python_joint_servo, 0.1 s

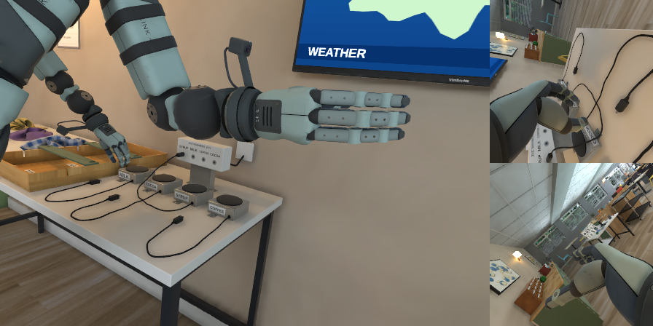R joints 152 -9 -9 137 79 15 170, 390 -475 1200, 77 -63 13, -63 -77 0, 81, tips 13 -10 103, 18 89 104, 3 90 105, -11 90 102. L joints 161 31 -16 128 -20 -12 -107, 436 250 949, 38 10 -92, -25 97 0, 33, tips 13 -16 104, 20 -62 105, 5 -62 105, -9 -34 55. Torso joints 685. Base. Camera 91 -586 1192, 72 65 -23, 69 -72 13
right.servo_j([2.656, -0.165, -0.154, 2.396, 1.387, 0.253, 2.968])
right.gripper.move(0.081)
right.move_thumb(0.013, -0.010, 0.103)
right.move_index(0.018, 0.089, 0.104)
right.move_middle(0.003, 0.090, 0.105)
right.move_ring(-0.011, 0.090, 0.102)
left.servo_j([2.812, 0.542, -0.285, 2.240, -0.345, -0.204, -1.866])
left.gripper.move(0.033)
left.move_thumb(0.013, -0.016, 0.104)
left.move_index(0.020, -0.062, 0.105)
left.move_middle(0.005, -0.062, 0.105)
left.move_ring(-0.009, -0.034, 0.055)
torso.move(0.685)
base.move(0.000, 0.000, 0.000)

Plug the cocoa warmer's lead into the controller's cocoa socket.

right.servo_j([2.655, -0.166, -0.154, 2.398, 1.388, 0.253, 2.971])
left.servo_j([2.715, 0.608, -0.296, 2.298, -0.349, -0.085, -1.976])
